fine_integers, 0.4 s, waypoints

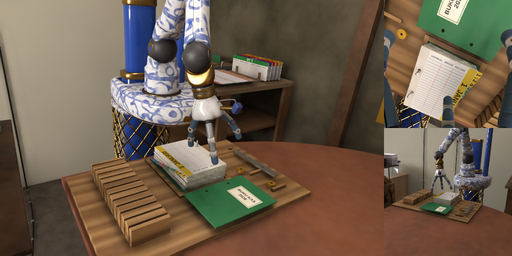R 500 -54 165, 15 22 -97, -9 -97 -23, 142, tips 0 -82 146, 72 41 146, -71 41 147. Base. Camera 1072 -516 524, -77 51 -39, 53 84 6
49986,-5410,16547,-29039,1504,-2001,14210,0,-8231,14619,7155,4100,14629,-7100,4094,14659,0,0,0

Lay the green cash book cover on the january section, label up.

57106,-1627,12547,-31383,8,-135,14210,0,-8228,14592,7148,4089,14637,-7100,4109,14606,-5,17,5
